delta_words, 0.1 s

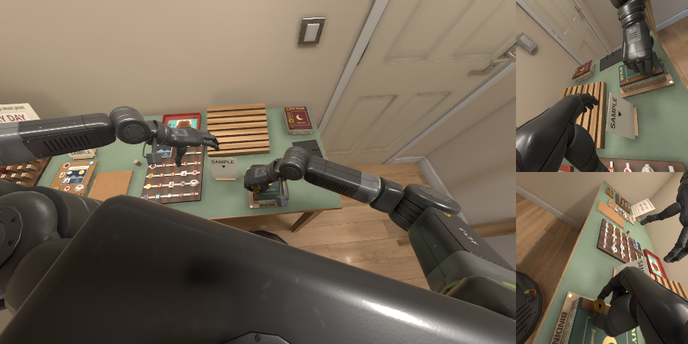R -7 593 241, 0 100 0, -99 0 17, 10, tips 14 28 124, 16 62 125, 6 43 70, -10 40 62, -21 40 56. L -205 505 330, 1 100 0, -87 1 -49, 96, tips 15 23 116, 22 -117 117, 4 -117 119, -13 -118 115, -28 -113 96. Base. Head 17 62. Camera 670, 0 88 47, 100 0 0

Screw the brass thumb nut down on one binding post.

R up 1 cw 25 close 10t502510498i501490497m500500497r500500497l500500499 L right 0t500500500i500500500m500499499r500500500l500499499 B500500500
